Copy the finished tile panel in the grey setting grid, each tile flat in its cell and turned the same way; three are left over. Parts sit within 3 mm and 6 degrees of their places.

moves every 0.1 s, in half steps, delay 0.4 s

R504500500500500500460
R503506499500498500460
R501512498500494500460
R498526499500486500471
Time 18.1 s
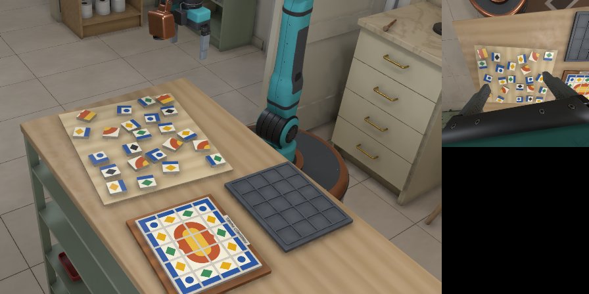C536 R491667587500600500571500430110

R494544498500476500500
R488570498500462500500
R482596497500448500500
R478622496500434500500
R474640496499424502500
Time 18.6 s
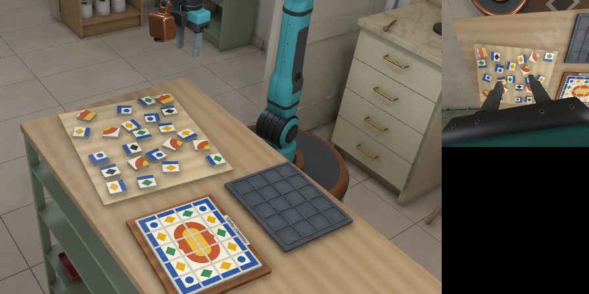C536 R490671587500600500575500434053

R472654496499418502500
R471662498499416502500
R472662496500418500500
R474656496500422500500
R478630496500434500500
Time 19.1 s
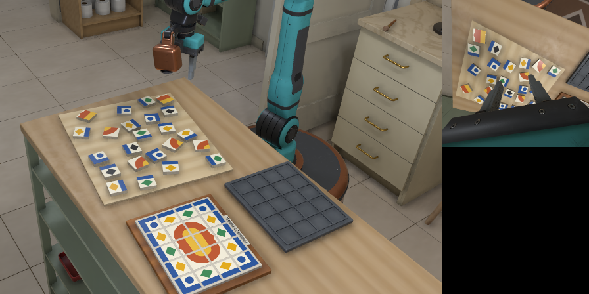C536 R485694586500600500596500473053

R482600497499446502500
R487562499499460502500
R492534499499474502500
R498514499500486500500
R501506498500494500500
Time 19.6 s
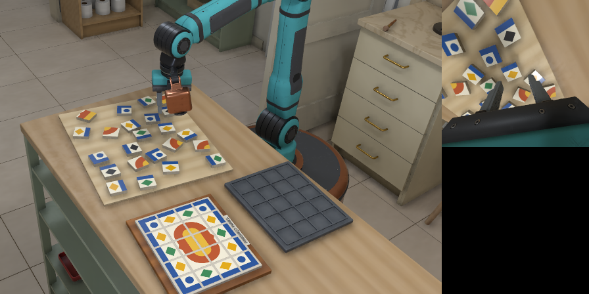C536 R480723586500600500597500524053

hold
hold
hold
hold
hold
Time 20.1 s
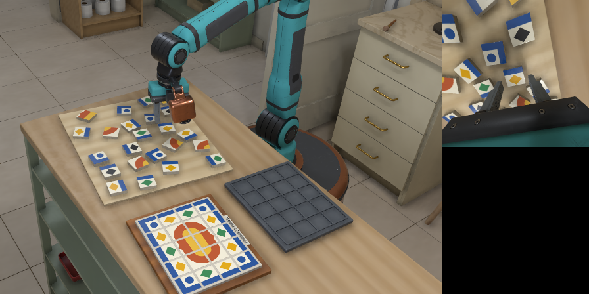C536 R478727586500600500593500536053

R504500500
R506502500
hold
R504502500
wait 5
R501518498
R499532497
R499542497
R500538500
R502526501
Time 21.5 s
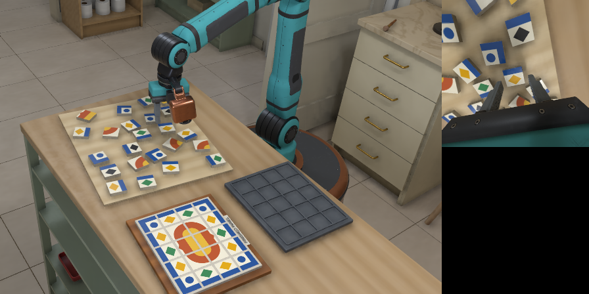C536 R479728586500600500593500536053

R502514501500498500482
R503506499
hold
hold
hold
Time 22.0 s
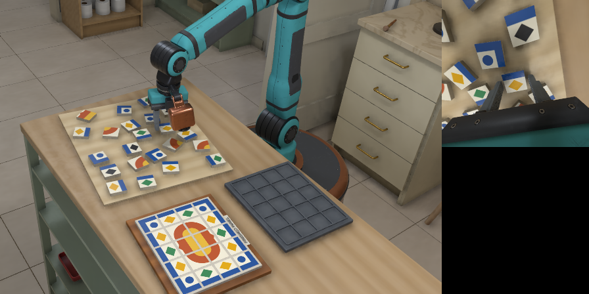C536 R478734586500600500593500536050

hold
R503488499
R505474498
R507460494500498500500
R513454488500492500500
R528454472500480500500
R543458454500468500500
R563468430500452500500
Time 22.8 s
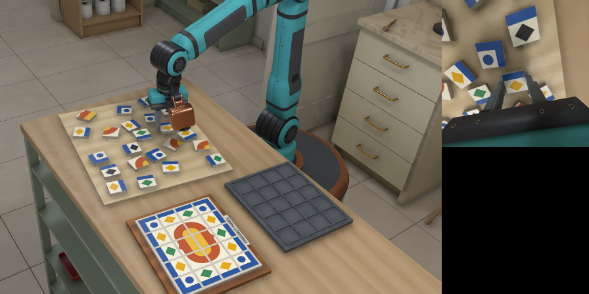C536 R478732585500600500593500536044

R582478407500438500500
R598488388500424500500
R612496376500414500500
R619500368500408500500
R620502364501406498500
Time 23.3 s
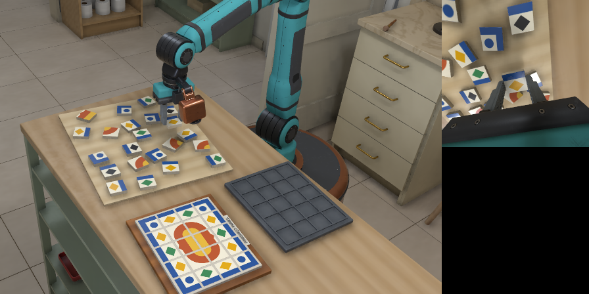C536 R485723578500600500584500554044

R620502364501406498500
R620502364499406497500
R622504365499406497500
R620506364499408497500
R616510371500412500500
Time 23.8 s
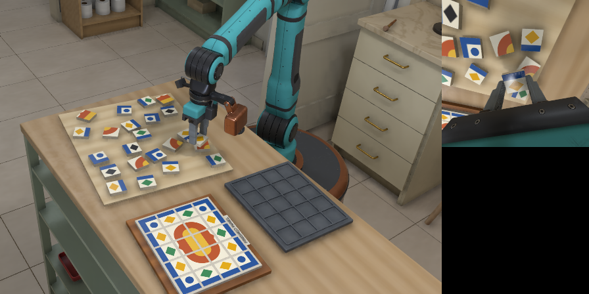C536 R507722553499600500539500592044

R605514382500418500500
R589518401500432500500
R571518420499446497500
R549518444499462497500
R531516465498476499500
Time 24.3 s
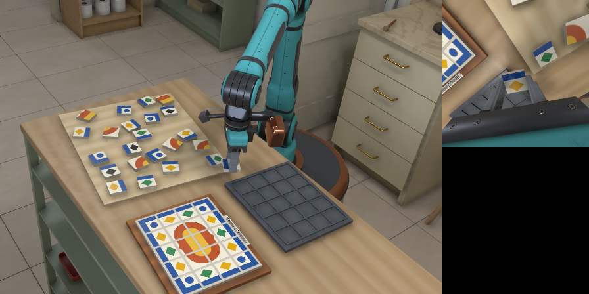C536 R530723527500600500477499597044

R517510483
hold
R503504497500498500500
hold
hold
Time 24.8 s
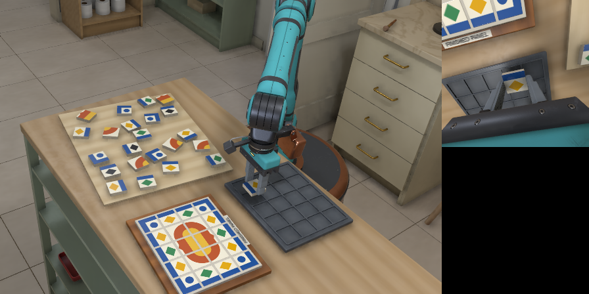C536 R542726513500600500447500585044

R502502501
hold
hold
hold
hold
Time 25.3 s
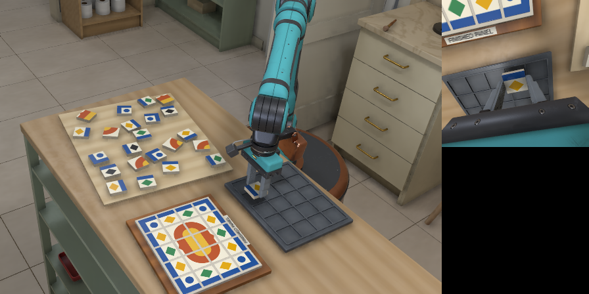C536 R542726513500600500446500584044

R500514500
R499526502
R499534502
R500532500
R502526501
R503518499
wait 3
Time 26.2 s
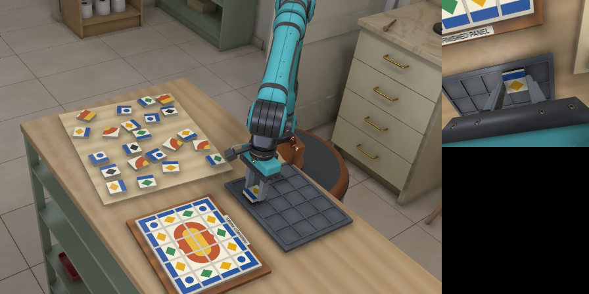C536 R542731513500600500446500584044

hold
R502502501500500500510
R502502501500500500509
hold
hold
R503500499
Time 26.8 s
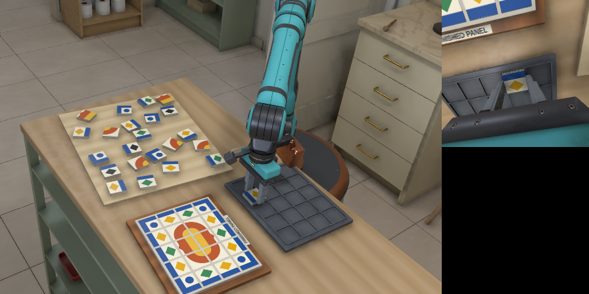C536 R542732513500600500446500584052

R503490499
R503480499
R501468503500504500500
R497462507500510500500
R490462515500522500500
R483466528502536501500
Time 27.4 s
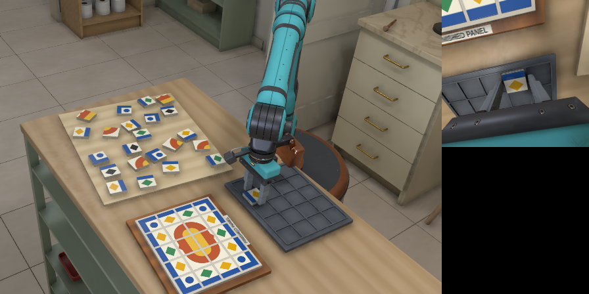C536 R542731513500600500446500584053

R474474541502554501500
R466482556500570500500
R457490567500586500500
R452498576500594500500
R449498579500600500500
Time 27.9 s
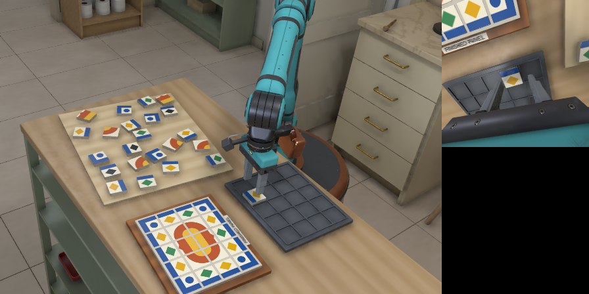C536 R539724517500600500461500592053

R448502581500602500500
R448502581499604502500
R448506581502602501500
R451510578502598501500
R454516570502590501500
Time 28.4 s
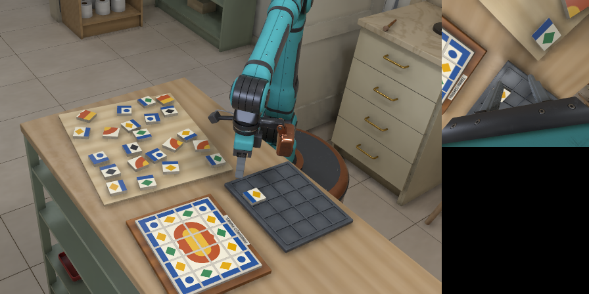C536 R529722531501600500523500597053

R463522559499576502500
R471526547499560502500
R482526532499540502500
R490522522502524501500
R495516509502512501500
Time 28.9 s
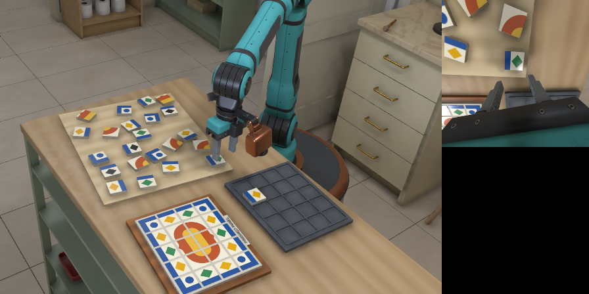C536 R519724546501600500578500562053

R499510504
hold
hold
hold
hold
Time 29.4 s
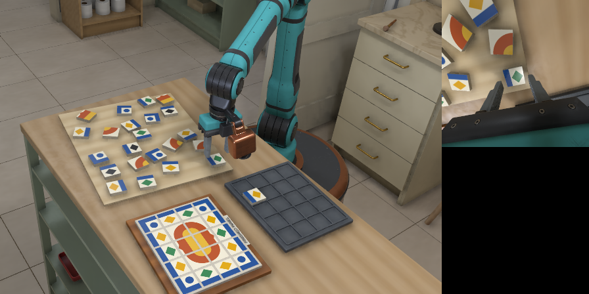C536 R516728550500600500589500546053

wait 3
R501516498
R500528500
R500536500
R502532501
R503522499
R503514499500500500482
hold
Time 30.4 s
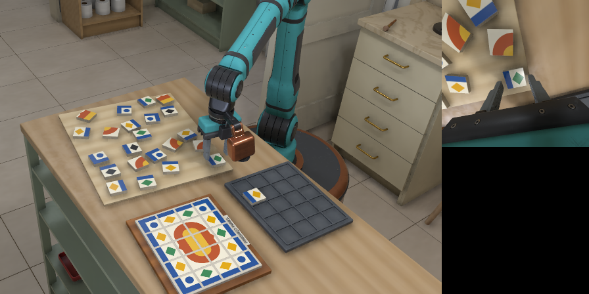C536 R516732551500600500589500546053

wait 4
R502490501
R503476499
R506460496
R511452489
R521454474
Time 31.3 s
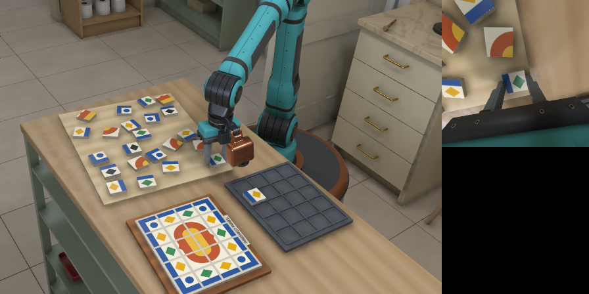C536 R516734550500600500589500546044

R532460456500498500500
R547468432500496500500
R561478414500494500500
R572488395500494500500
R581496383500494500500
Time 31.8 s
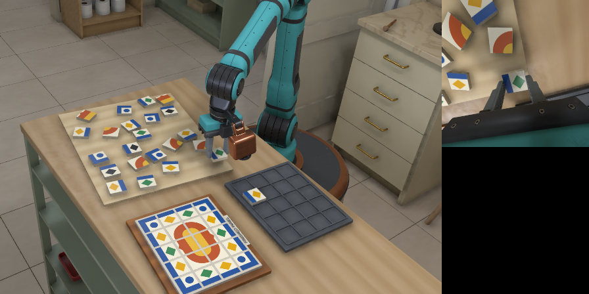C536 R518726548500600500589500546044

R586502376498492499500
R586504374498492499500
R582510381498492499500
R576514390
R565520409500494500500
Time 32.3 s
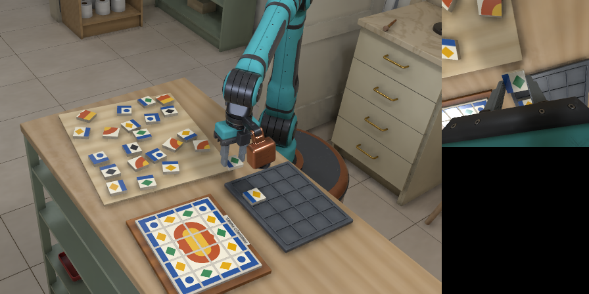C536 R530722530500600501587500549044

R552524426
R536522450
R523520468
R513512483
hold
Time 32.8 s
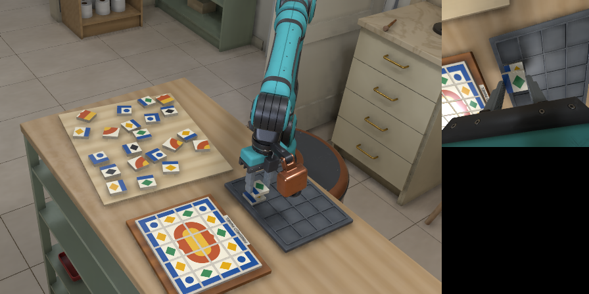C536 R545724508500600500585500553044

hold
hold
hold
hold
R502502501
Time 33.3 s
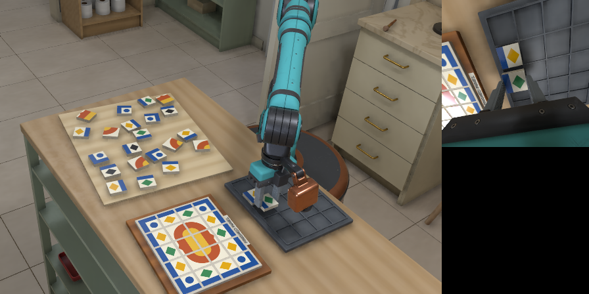C536 R549727502500600500584500554044

hold
hold
R502502501
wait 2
R503512499500498500500
R503524499
R503530499
R501528498
R502520501
R502514501
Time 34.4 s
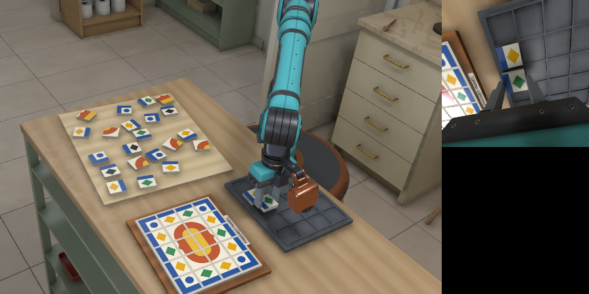C536 R549729502500600500584500554044

hold
hold
R503504499500500500510
R503504499500500500509
hold
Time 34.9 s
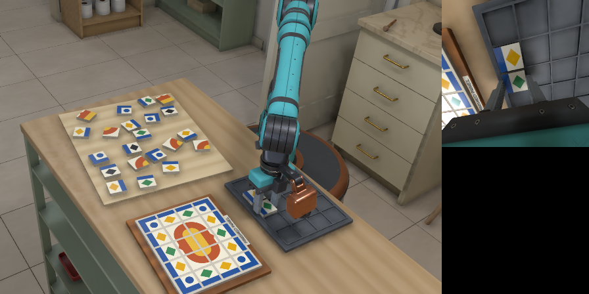C536 R549732502500600500584500555044

hold
R502498501
R502490501
R502478501
R497468503
R492462510500502500500
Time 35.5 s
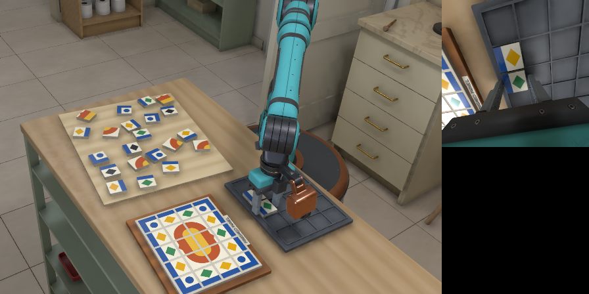C536 R549733502500600500584500555053

R476462525500504500500
R461466541500506500500
R438474562500508500500
R420482581500510500500
R402490600500510500500
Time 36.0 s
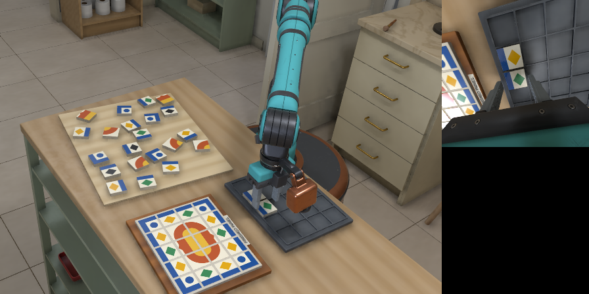C536 R547727504500600500584500554053

R391496613500512500500
R384500619501514503500
R382500620501514503500
R380500619501514503500
R380502619502514501500
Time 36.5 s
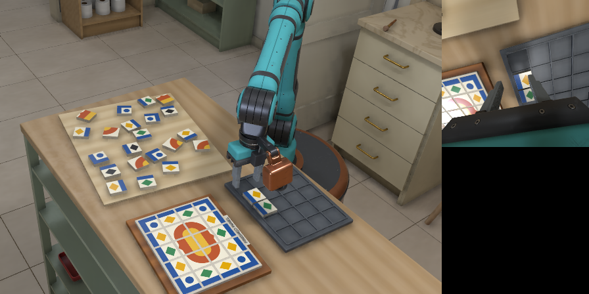C536 R531723520501600500587499548053

R379502621500514500500
R379502621502514501500
R381500622501514503500
R382500620501514503500
R382500620501514503500
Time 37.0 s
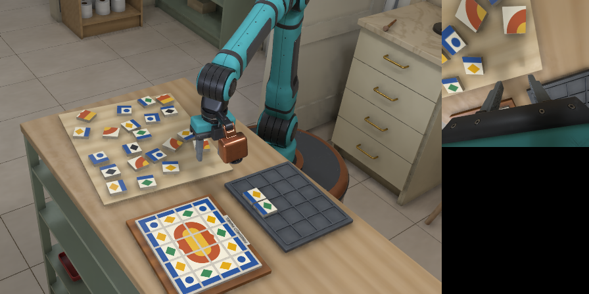C536 R506723543501600500592499540053

R379502621501514503500
R379502621502514501500
R379502621502514501500
R379502621502514501500
R380504619501514503500
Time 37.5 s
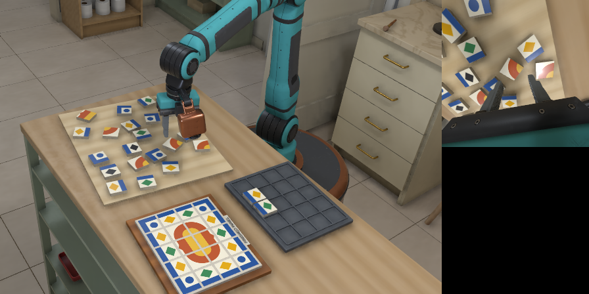C536 R482723567501600499595500531053

R386508615501514503500
R396514606501512503500
R413520589501510503500
R431524570502508501500
R452522546
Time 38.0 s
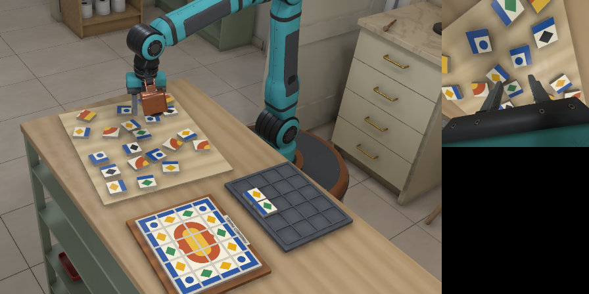C536 R457723591501600499598499521053

R470520529
R486516514501502503500
R495512507
R500508500
hold
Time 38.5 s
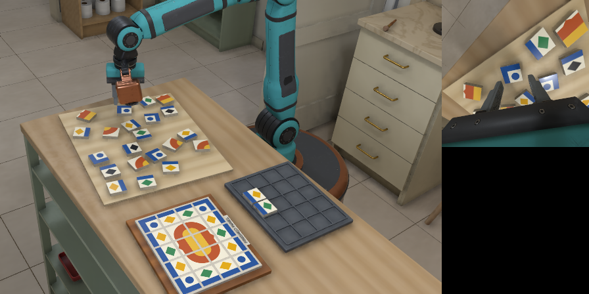C536 R443727605501600499599499516053

hold
hold
hold
hold
hold
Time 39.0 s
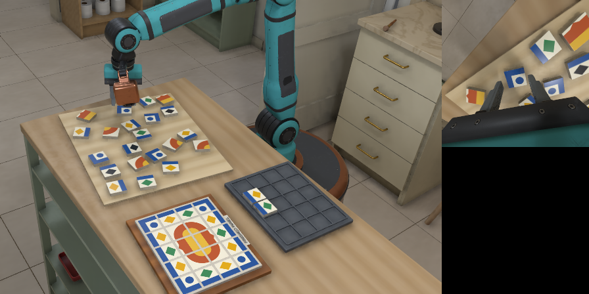C536 R442729606500600500599500515053

hold
R504500500
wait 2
R503514499
R503526497
R503534497
R503532497
R504522500
R502512501500500500482
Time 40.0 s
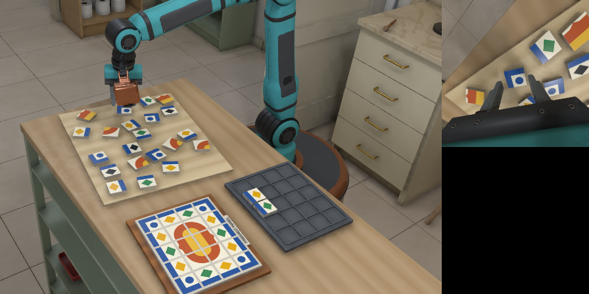C536 R443730606500600500599500515053

hold
R503502499
hold
hold
hold
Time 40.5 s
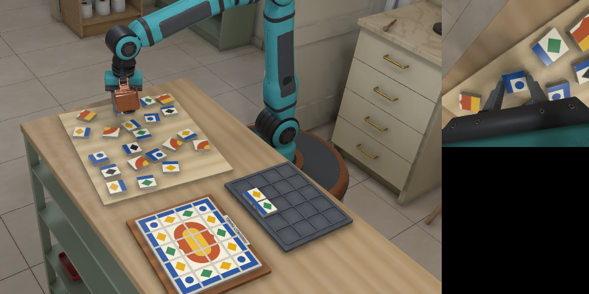C536 R443734606500600500599500515044

R503488499
R504474500
R508458497500498500500
R514452490
R531454475500496500500
R546460458500494500500
R571468437500492500500
R591476419500488500500
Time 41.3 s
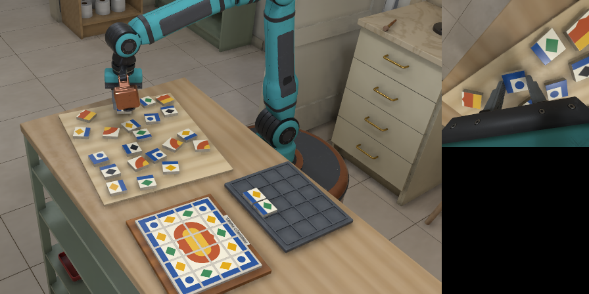C536 R443730605500600500599500516044

R610486403500486500500
R622494392500484500500
R631500385498484499500
R635502382499484497500
R635502382499484497500
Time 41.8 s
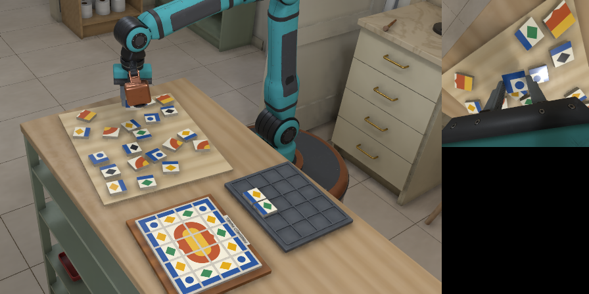C536 R454723595500600500598500521044

R635502380499482497500
R635502380499482497500
R635502380498482499500
R633502381498484499500
R633502381498484499500
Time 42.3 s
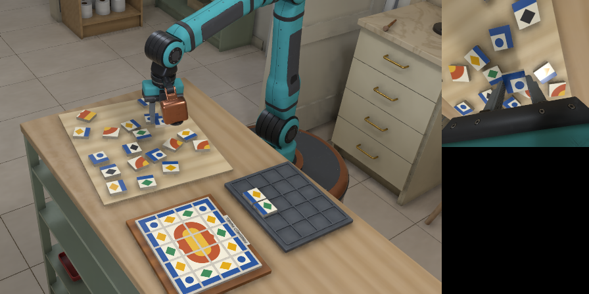C536 R480722572499600500595500532044

R635504382499484497500
R633506381501482498500
R628512388501484498500
R616514397501484498500
R599520414499488497500
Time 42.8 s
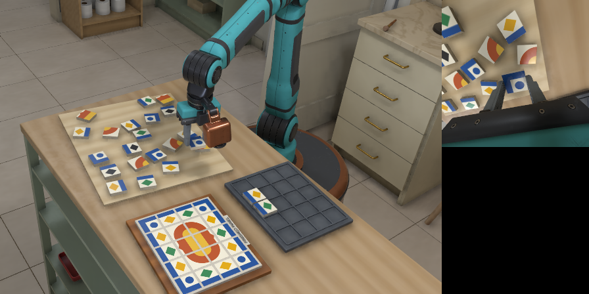C536 R506722549499600500590501543044

R578522431499490497500
R555524452498494499500
R535520470
R519514484
hold
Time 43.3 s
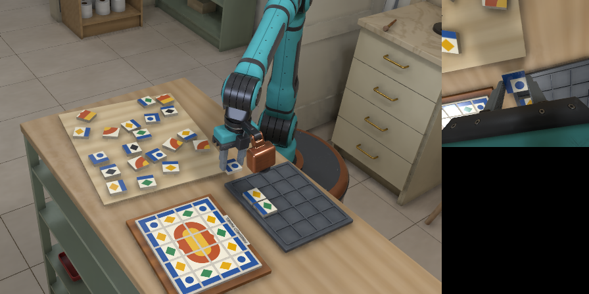C536 R529724529500600500585500552044

hold
R503504499
hold
hold
hold
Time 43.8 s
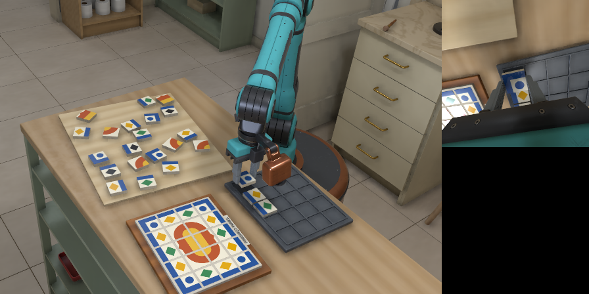C536 R535727523500600500584500554044

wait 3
R503512499500498500500
R503522499
R503528499
R502526501
R502518501
R502514501
